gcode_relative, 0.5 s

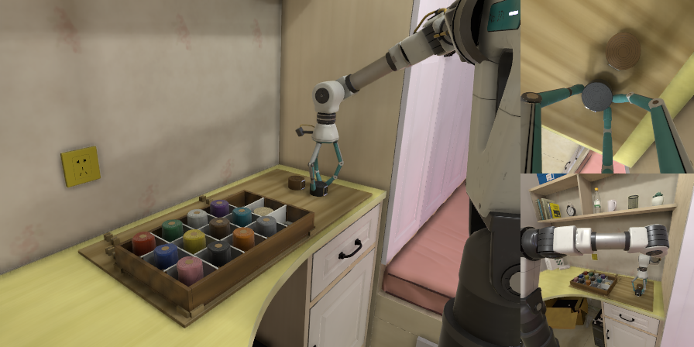R 325 -673 42, 0 0 -100, -40 -92 0, 42, tips 0 -53 199, 13 8 199, -12 8 199. Base. Camera 199 515 494, 26 -91 -34, -96 -28 0

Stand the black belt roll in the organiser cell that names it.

G91 G1 X-0.5 Y0.4 Z34.1 A0.0 B0.0 C0.0 S27.4
M100 (middle) 0.3 -0.9 0.4
